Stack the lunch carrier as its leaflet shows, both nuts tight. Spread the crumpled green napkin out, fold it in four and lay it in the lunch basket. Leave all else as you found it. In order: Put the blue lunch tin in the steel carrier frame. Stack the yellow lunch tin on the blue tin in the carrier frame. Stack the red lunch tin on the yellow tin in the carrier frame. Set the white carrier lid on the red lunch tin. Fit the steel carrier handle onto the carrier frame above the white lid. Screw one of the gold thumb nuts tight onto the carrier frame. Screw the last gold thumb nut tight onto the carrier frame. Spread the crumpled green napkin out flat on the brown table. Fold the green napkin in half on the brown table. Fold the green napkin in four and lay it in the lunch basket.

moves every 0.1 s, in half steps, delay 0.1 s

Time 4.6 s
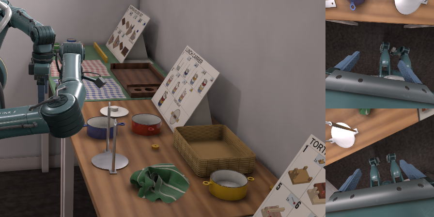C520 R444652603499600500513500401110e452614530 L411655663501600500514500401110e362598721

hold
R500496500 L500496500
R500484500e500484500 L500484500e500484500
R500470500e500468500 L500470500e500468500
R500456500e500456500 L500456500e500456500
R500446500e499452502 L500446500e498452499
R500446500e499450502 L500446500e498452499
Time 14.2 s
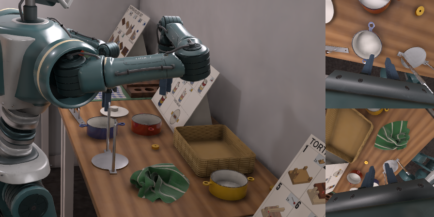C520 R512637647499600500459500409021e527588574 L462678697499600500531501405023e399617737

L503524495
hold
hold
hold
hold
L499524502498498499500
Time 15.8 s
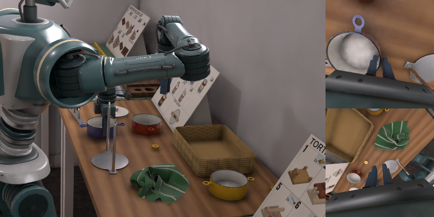C520 R512637647500600500459500409016e527588574 L462699697500600499530499405016e399626735

L500500500500500500500
hold
hold
hold
L500472500500502500500
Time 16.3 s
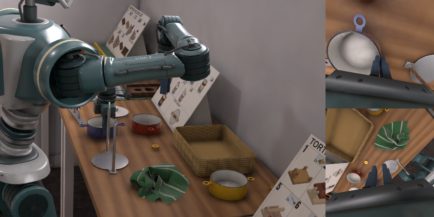C520 R512637647500600500459500409016e527588574 L461699697500600500530500405004e399626735

L499440497500510500500
L499404490500530500500e504452512
L498384482500552500500e508440513
L497372479502566501500e512438511
L496374478502568501500e516440506
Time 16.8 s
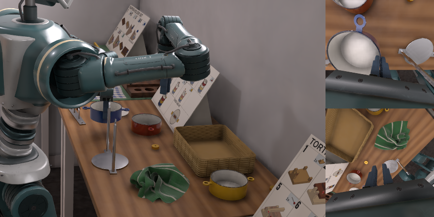C520 R512637647499600500459500409016e527588574 L461675694500600499499499400004e400614737

L498372474502570501500e519438503
L498374467500572500500e526440498
Re499496502 L495390443500576500500e543448490
L492412418502582501500e564456480
L492450393502580501500e583470469
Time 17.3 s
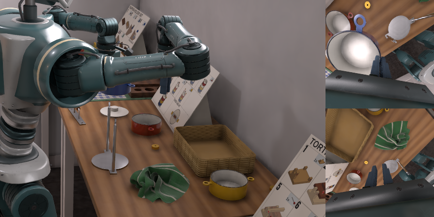C520 R512637647500600500459500409016e527588574 L460645681500600499436499423004e410600735

L494480380500572500500
L492506379500566500500
L493520389500562500500
L495526415498548499500
L497522443498532499500
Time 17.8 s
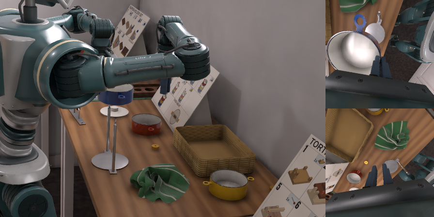C520 R512637647500600500459500409016e527588574 L459646653499600500405499470004e433599722

L497514472498516499500
hold
hold
hold
hold
hold
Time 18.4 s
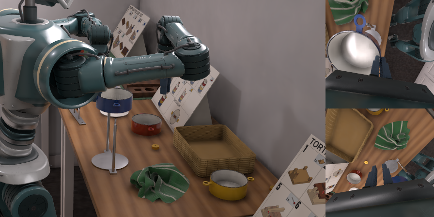C520 R512637647500600500459500409016e527588574 L458648649500600499403499477004e435601720

hold
L498522499501498498500
L497544498501496498500
L495556497
L498552499500498500500
L498546499
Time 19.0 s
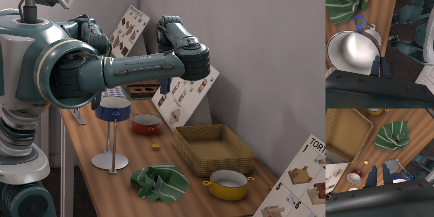C520 R512637647500600500459500409016e527588574 L458658648500600500403500475004e436606720

L500536500
L500522500
hold
hold
hold
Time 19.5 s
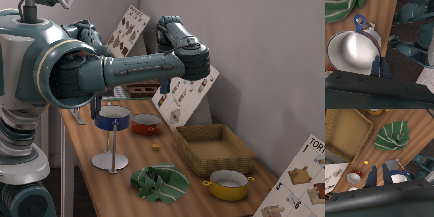C520 R512637647500600500459500409016e527588574 L457664649500600500403500475004e435610720

hold
L500504500
L500510500
L500514500
L502512501
L502508501
L502504501
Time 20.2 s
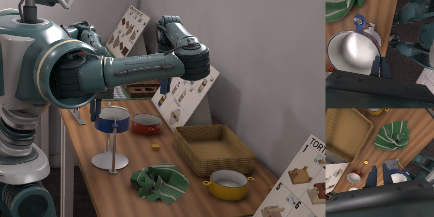C520 R512637647500600500459500409016e527588574 L457666649500600500403500475004e435611720

hold
L500500500
hold
hold
L500522500
L500546500498500499500
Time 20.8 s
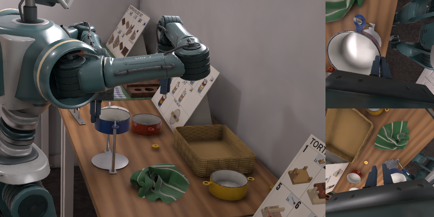C520 R512637647500600500459500409016e527588574 L458668649500600500403500475004e435612720

L500566500
L502572501
L501578498
L501576498
L500568500
